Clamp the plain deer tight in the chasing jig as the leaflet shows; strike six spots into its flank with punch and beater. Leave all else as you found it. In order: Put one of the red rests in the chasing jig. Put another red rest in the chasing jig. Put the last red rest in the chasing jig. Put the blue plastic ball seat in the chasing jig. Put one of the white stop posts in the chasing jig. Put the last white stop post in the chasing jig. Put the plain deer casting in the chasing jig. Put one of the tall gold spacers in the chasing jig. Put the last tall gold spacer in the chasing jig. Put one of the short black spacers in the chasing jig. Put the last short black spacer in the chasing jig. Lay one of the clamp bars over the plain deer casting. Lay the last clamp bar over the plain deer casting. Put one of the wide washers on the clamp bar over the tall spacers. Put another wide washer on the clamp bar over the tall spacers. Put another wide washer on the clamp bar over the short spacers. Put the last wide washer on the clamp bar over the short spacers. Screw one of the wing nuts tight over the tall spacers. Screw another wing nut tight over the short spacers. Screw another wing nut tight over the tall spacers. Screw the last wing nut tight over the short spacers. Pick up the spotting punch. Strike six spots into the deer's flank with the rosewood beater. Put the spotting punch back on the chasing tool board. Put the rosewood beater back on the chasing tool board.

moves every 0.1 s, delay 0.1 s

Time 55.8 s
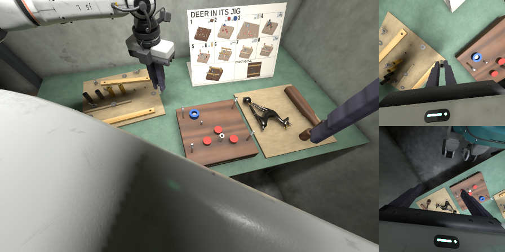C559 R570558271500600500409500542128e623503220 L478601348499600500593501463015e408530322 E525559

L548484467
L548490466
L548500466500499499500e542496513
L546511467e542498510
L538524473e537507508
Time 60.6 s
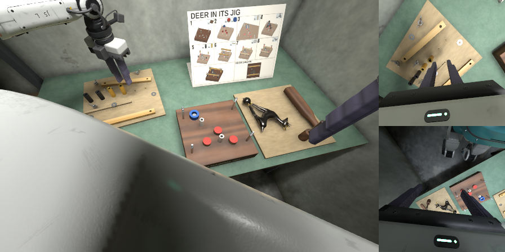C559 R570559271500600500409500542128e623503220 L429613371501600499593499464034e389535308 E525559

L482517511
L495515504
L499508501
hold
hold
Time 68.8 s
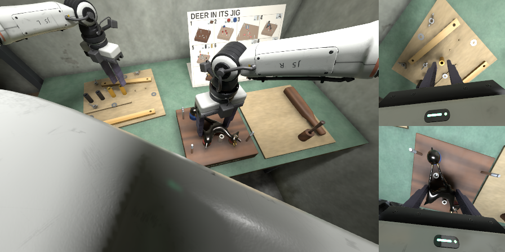C559 R522618316500600498594501534089e576519276 L424619374500600500593500464034e389536308 E525559

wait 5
R500500500
hold
hold
R500501500500500499513
hold
hold
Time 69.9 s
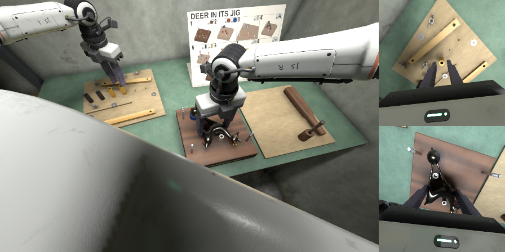C559 R522619316501600498594500534089e575519277 L424619374500600500593500464034e389536309 E525559

hold
hold
hold
R500493499
R500482499
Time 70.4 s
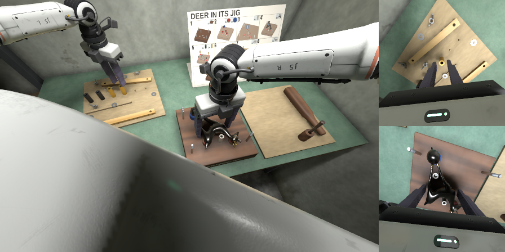C559 R522619316501600498594500534102e575518276 L424619374500600500593500464034e389536309 E525559

R505473501500500500460
R516471503501501500460
R531476504501501501460
R548483506501501501500
R559489507501502500460
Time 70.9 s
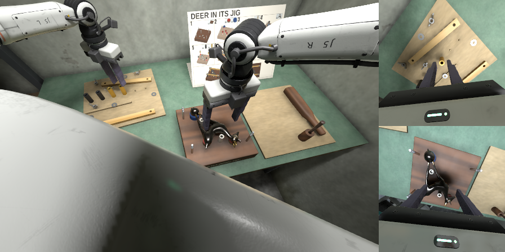C559 R532606317500600499594500533073e587511270 L424619374500600500593500464034e389536309 E525559

R562494507
R562496508500502500500e530500480
R562496508500503500500
R562496507
R562497507500502499500
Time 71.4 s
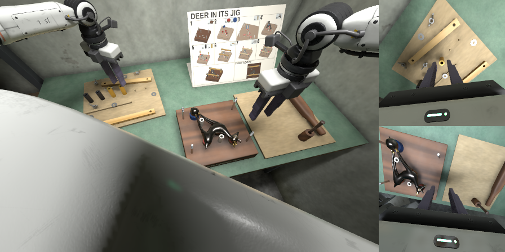C559 R565602321499600500596500529044e604512259 L424619374500600500593500464034e389536308 E525559

R562497508500502499500
R562496508499502499500
R562496508500502499500
R562496508500502499500
R562497507500502500500
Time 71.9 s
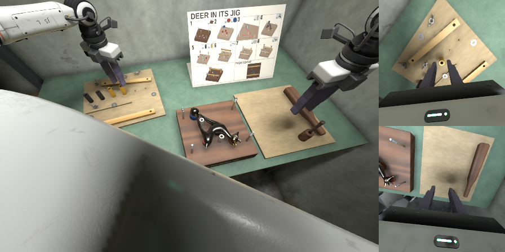C559 R599600326500600500597500526044e611517253 L424618374500600500593500464034e389536308 E525559

R560497508500502500500
R551497506500502499500
R537497505
R523498504
hold
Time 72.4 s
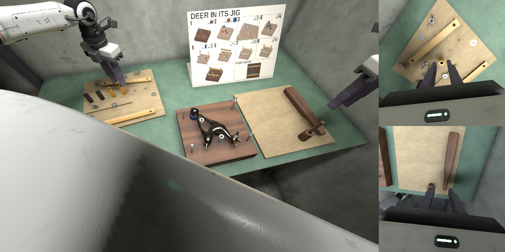C559 R626599329499600499597501523044e609523257 L424618374500600500593500464034e389536309 E525559

hold
R500500500
hold
L500504500
L500511500
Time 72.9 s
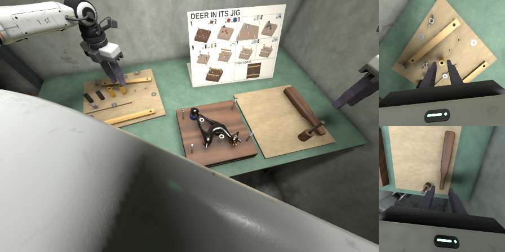C559 R627599329500600500597500523044e609523257 L424619374500600500593500464034e389536309 E525559

L499516499
L499517499
L500513500
hold
hold
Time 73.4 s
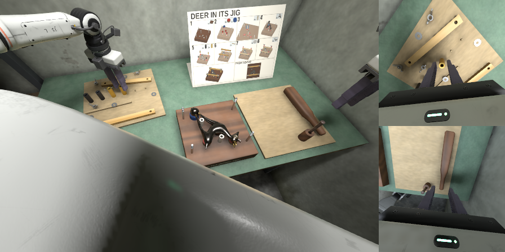C559 R627599329500600500597500523044e609523257 L424626373500600500593500464034e390538309 E525559

L500499500500500500466
hold
hold
hold
hold
hold
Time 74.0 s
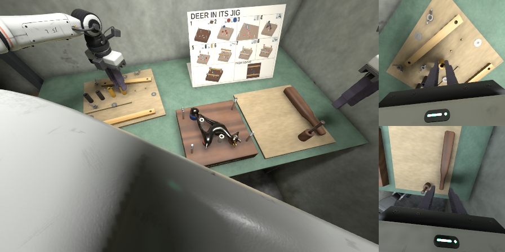C559 R627599329500600500597500523044e609523257 L424626373500600500593500464019e390538309 E525559

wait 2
L501489500
L506478499
L523477494500499500500
L540482488e507493508
L553485485500499500500e513494512
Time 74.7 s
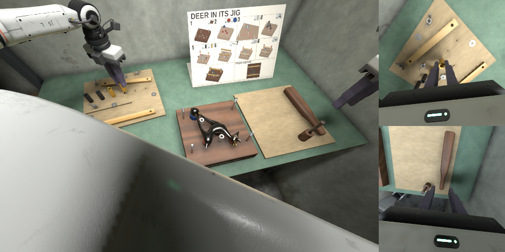C559 R627599329500600500597500523044e609523257 L431618372500600500593500464019e391536310 E525559

L558486484500498500500e518496516
L560487483499498500500e523496519
L560486483499498500500e527496520
L561486483500498499500e530496520
L560487483500498499500e533495519
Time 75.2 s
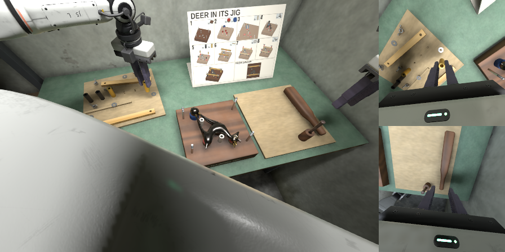C559 R627599329500600500597500523044e609523257 L462610363499600500595501468019e404533320 E525559

L560487483500498499500
L560487483500498500500
L560487483500498500500
L560486483500498499500
L560486483500498499500
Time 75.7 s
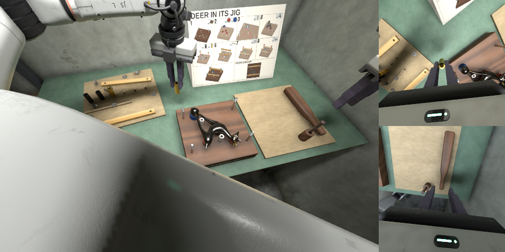C559 R627599329500600500597500523044e609523257 L495603354499600500596501471019e427531329 E525559

L560487483500498500500
L560487483500498500500
L559487484e556492498
L558489484500498499500e555493494
L554493485e550495490
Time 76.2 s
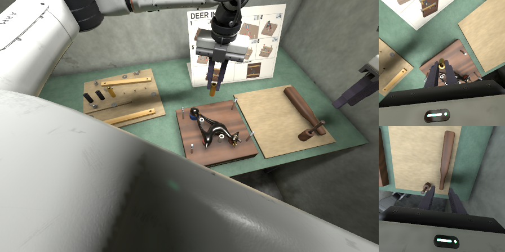C559 R627599329500600500597500523044e609523257 L528596345499600500597501475019e458528330 E525559

L540500489501499499500
L524505493
L511504497
hold
hold
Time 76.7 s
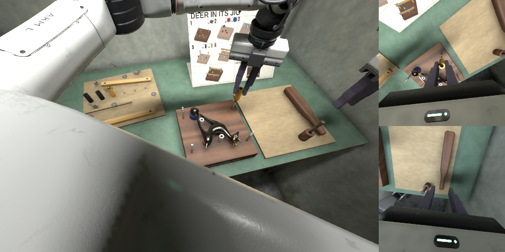C559 R627598329500600500597500523044e609523257 L544597340500600500597500476019e470528327 E525559

R500500500
L500500501
L501501505
L501502509
L501503507
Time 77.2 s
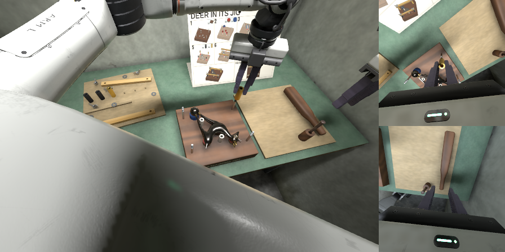C559 R627598329500600500597500523044e609523257 L544597342500600500597500476019e471528327 E525559

L501504504
L500505501
L500508500
L500515500
L500523500
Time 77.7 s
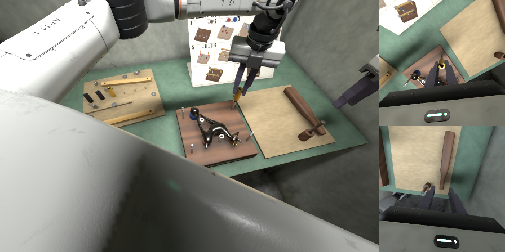C559 R627598329500600500597500523044e609523257 L544602343500600500597500476019e471530327 E525559

L500528500
L500529500
L500526500
L500520500
L500511500
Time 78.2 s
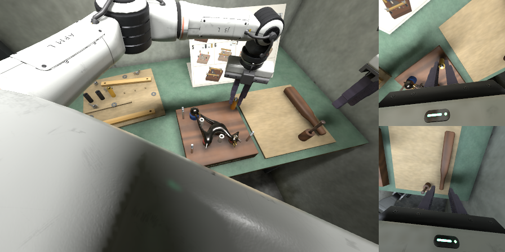C559 R627598329500600500597500523044e609523257 L544616343500600500597500476019e472538326 E525559

hold
hold
hold
L500502500500500500510
L500502500500500500508
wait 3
L500500500
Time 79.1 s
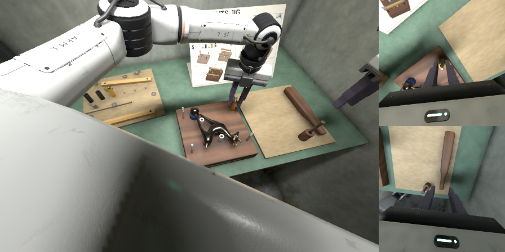C559 R627599329500600500597500523044e609523257 L544617343500600500597500476027e472538326 E525559

L500493500
L500482500
L496472501500500500507
L488467502
L474473505
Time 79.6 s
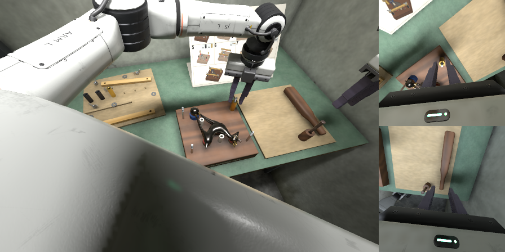C559 R627599329500600500597500523044e609523257 L543608344500600501597500476027e469533328 E525559

L457488509499501500500
L446500511
L441504512
L440505512500501501500
L440506512
